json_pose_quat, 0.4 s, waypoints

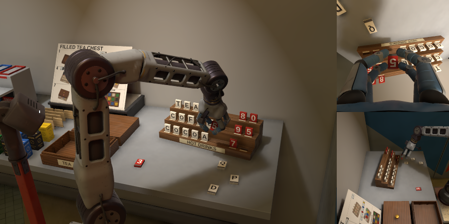R 711 -248 922, 40 9 -91, 18 97 17, 15, tips 18 -15 146, 18 15 146, -18 20 146, -18 -21 146. Base. Camera -333 -499 1510, 83 34 -44, 35 -94 -6
{"arm": {"position": [0.711, -0.248, 0.922], "rotation": [0.200, 0.105, 0.972, 0.068], "gripper": 0.015, "thumb": [0.018, -0.015, 0.146], "index": [0.018, 0.015, 0.146], "middle": [-0.018, 0.020, 0.146], "ring": [-0.018, -0.021, 0.146]}, "base": [0.000, 0.000, 0.000]}

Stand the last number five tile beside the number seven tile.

{"arm": {"position": [0.738, -0.340, 0.875], "rotation": [0.266, 0.086, 0.960, -0.017], "middle": [-0.018, 0.016, 0.145], "ring": [-0.018, -0.017, 0.145]}}
